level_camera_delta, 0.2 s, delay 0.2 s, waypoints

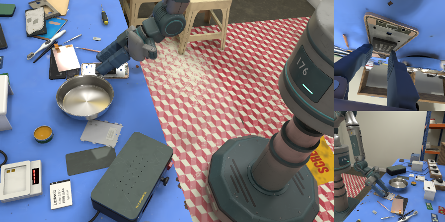R -132 618 649, -74 64 -21, 20 -8 -98, 41. Camera 643, 8 77 63, 100 -10 0

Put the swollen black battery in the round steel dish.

R490440480500515500497
